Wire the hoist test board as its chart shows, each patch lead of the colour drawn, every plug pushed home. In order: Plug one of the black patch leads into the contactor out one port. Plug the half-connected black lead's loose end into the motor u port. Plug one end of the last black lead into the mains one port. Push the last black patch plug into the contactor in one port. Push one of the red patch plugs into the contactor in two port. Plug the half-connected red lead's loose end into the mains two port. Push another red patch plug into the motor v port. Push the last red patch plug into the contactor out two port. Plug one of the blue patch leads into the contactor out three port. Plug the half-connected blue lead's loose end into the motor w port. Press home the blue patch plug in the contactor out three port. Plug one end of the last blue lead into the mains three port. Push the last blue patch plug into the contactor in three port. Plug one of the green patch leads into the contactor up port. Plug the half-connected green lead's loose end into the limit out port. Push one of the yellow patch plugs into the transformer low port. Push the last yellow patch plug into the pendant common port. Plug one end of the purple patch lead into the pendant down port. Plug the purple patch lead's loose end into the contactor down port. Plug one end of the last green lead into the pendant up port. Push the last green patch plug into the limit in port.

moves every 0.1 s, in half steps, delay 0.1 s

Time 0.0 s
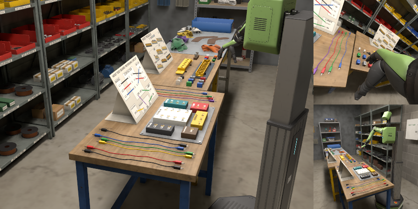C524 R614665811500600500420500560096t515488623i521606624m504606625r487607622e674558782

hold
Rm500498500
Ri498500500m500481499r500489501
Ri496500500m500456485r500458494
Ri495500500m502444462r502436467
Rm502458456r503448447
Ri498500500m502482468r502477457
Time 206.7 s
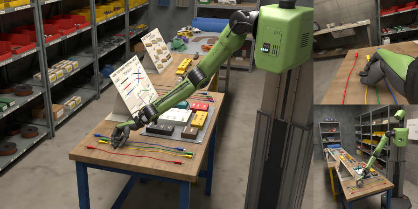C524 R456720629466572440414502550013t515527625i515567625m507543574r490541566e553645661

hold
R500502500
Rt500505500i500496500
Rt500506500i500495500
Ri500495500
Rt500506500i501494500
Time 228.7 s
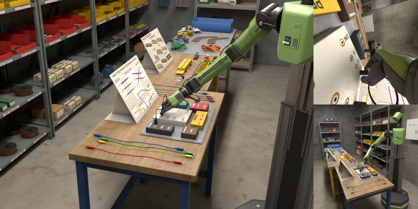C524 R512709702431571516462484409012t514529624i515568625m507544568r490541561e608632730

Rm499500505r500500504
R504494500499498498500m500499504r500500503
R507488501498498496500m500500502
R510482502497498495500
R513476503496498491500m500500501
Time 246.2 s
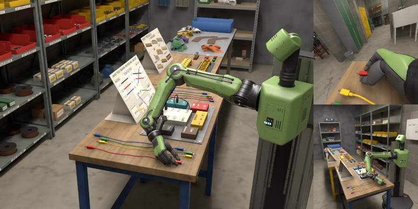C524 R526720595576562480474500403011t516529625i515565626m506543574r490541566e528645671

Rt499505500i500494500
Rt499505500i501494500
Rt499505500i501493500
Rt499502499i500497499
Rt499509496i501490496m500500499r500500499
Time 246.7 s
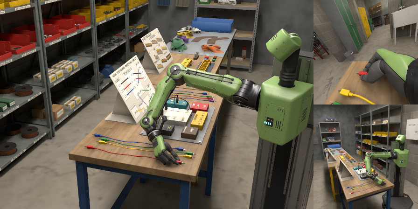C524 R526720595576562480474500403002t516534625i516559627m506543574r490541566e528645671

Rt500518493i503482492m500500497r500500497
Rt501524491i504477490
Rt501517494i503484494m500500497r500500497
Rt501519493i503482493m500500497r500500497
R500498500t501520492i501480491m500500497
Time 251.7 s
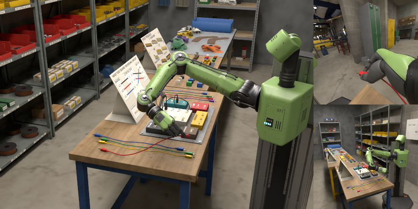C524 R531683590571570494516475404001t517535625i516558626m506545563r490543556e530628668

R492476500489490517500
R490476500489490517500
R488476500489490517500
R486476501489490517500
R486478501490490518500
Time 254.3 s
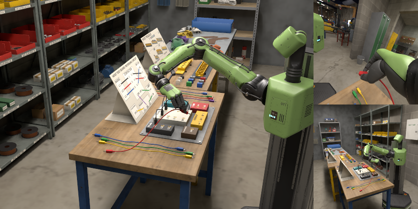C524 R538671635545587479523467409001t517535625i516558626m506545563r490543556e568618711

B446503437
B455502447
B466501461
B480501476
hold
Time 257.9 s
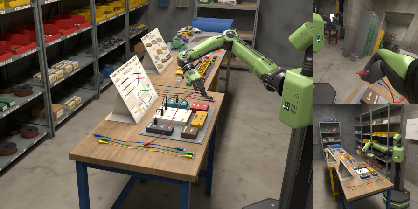C524 R562670673539587471505467406001t517535625i516558626m506545563r490543556e600617738

R491500504499496508500
R487500507497496512500
R486502508496494515500
R484502509496492518500
R483500507497490520500
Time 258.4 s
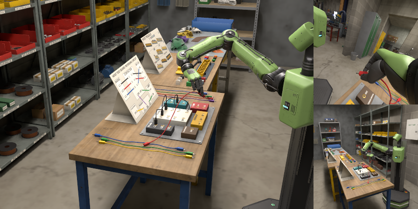C524 R558671675530590470513465407001t517535625i516558626m506545563r490543556e600617737

R483498507497490520500
R481498508498490521500
R478496511496490522500
R475494513497488524500
R473490517499488526500
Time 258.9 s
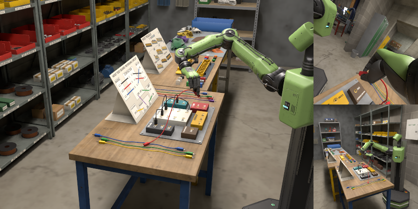C524 R552670678515594470529467410001t517535625i516558626m506545563r490543556e599615735

R468490518497488527500
R468490520497488527500
R466492522498486528500
R464498526497486530500
R465504530495486528500
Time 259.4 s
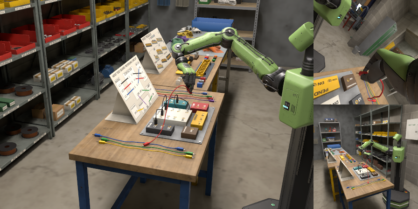C524 R542668683495594468547474416001t517535625i516558626m506545563r490543556e598613733

R465512537493488527500
R466520542493488527500
R468530548493488527500
R468536552491488529500
R471544555491490529500
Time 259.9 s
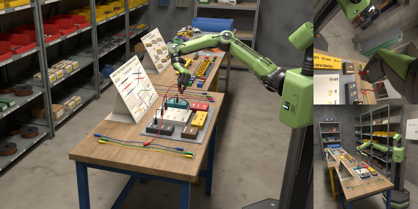C524 R533674695476588459562481424001t517535625i516558626m506545563r490543556e595620735

R475548557493490527500t500512496i502486495
R477550551496494525500t499510497i501488496
R477550541499498526500t500511496i502487495
R477550523502502520500t500513495i502485494
R477550506506506515500t501510496i502489496r500501500
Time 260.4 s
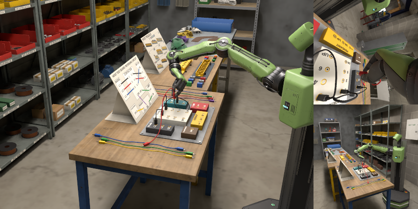C524 R526687706459579454568493427001t516535624i516557625m506545563r490543556e594629738

R479548491509512509500t501512496i502489496
R483546483506514505500t501511497i502490497
R488542479505514504500t501513496i502488496
R493538480504512502500t501515495i502485495
R497530485502508503500t502517494i503482493
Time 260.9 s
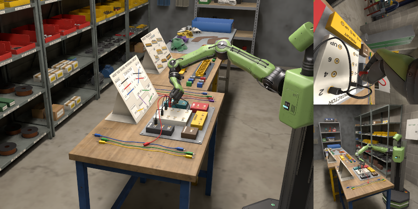C524 R522699703451579463560500420001t516535624i516558626m506545563r490543556e594631738

R499522488501506502500t501515495i502485494
Rt501510497i502490496
R500502497
hold
hold
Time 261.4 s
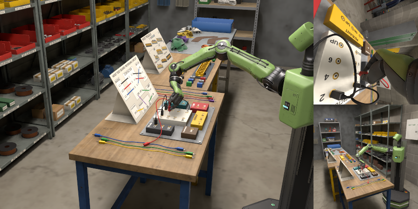C524 R522701702449579464558501419001t516535624i516558625m506545563r490543556e594631739

hold
R500500500
R499502498498504501500
R499504498496510498500
R498504497493514497500
R498506497493514497500
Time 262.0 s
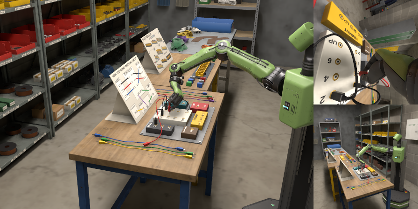C524 R521702701448578465553498415001t516535624i516558625m506545563r490543556e595633740

R498506497496512498500
R499506496499508498500
R498504494499506498500
R498504494
R499504496500504500500
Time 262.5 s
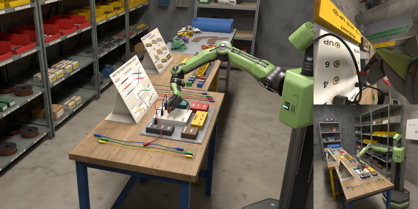C524 R521704700447578468547495412001t516535624i516558625m506545563r490543556e596634742

R499506496
R499504496500504500500
R499504496
R498504497
R499504498500502500500t502511497
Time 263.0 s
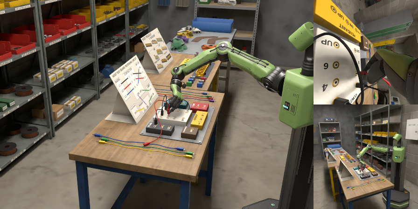C524 R521705699446578469545495411001t516535624i516558625m506545563r490543556e596635742

R500502500
R501502502
hold
hold
R500502500
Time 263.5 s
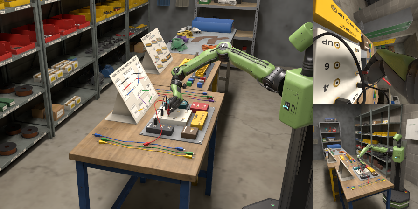C524 R521705700446578469544495410001t516535624i516558625m506545563r490543556e596635742

Rt502512496i501488496
Rt502514495i502486495
R500504500500498503500t503521492i504479492
R500508500502496506500t502515495i503484495
R500510500503496508500t502515495i499482493
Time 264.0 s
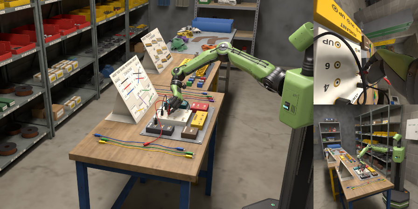C524 R521706699445577469545496411000t515537624i526557626m506545563r490544556e596635742

R498512501t502518493i493481492
R498512501501502502500t503522491i500476489
R500512500t504525489i503473487
Rt505527488i504470485
R498506501502502499500t507530486i505467483
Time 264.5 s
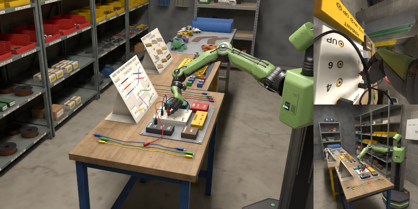C524 R521707699443576469546498411000t512537623i518558626m506545563r490544556e597636743

hold
hold
Ri506468483
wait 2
R497500502501498502500t507528487i506469484
R496496505500496503500i505470485
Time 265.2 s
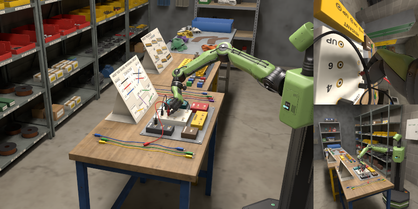C524 R521707699444577470545498411000t512537624i516558626m506545563r490544556e596635742

R496496505t506527488i505471485
R497496502
R497498500501502502500
R496500498t504526489i504472487
R497500500
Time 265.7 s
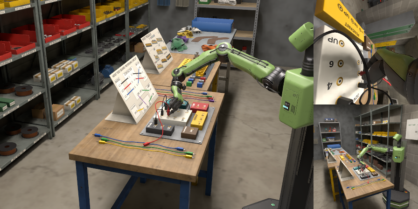C524 R521707700444577469546498411000t513537624i517558626m506545563r490544556e596636742

R500502503
R501504504500500500500
R501504504
R497506502
R497506500502504499500
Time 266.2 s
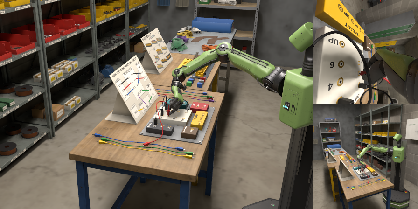C524 R521707700444577468547498412000t512537624i517558626m506545563r490544556e597636743

R497506500
hold
hold
R498500504501498502500
R498496504501496502500
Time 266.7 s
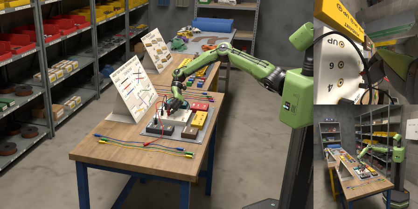C524 R521708700444577469546497411000t512537623i517558626m506545563r490544556e596636743

R498496504501496502500
hold
R498498501
R497500500501502502500
R497502500
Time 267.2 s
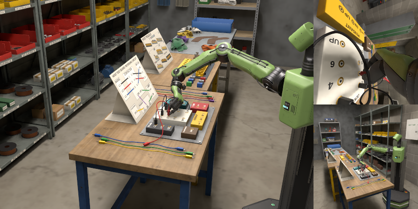C524 R521707700445577468548498412000t513537624i517558626m506545563r490544556e596635742

R500504503
R501504504
R499504506500500500500
R498506504500502500500
R498508501
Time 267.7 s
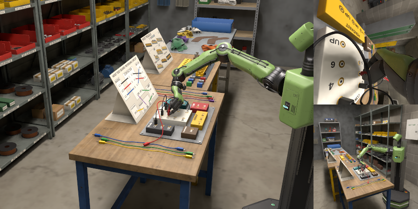C524 R521708700445577468548498412000t512537624i517559626m506545563r490544556e596636743

hold
R497506502500502500500
R497506502
hold
hold
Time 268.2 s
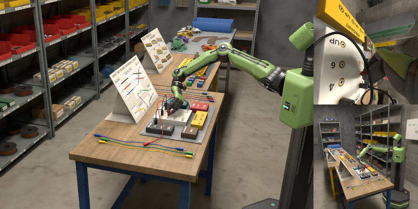C524 R521708700444577468546497411000t511537623i517559626m506545563r490544556e597636743

R497504502t506527488i505469484
R497502502503498500500t507529487i506467483
R497506502503500500500t507529486i506467482
R500510503
R501514504500504500500
R501516504
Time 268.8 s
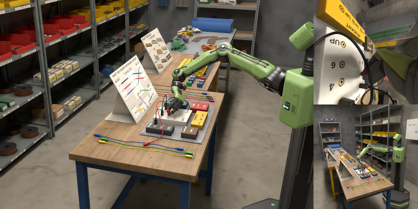C524 R522708700444577469547498412000t511537623i516558626m506545563r490544556e597636743

R498516501502504499500
R496516501502504499500
hold
R496514505
hold
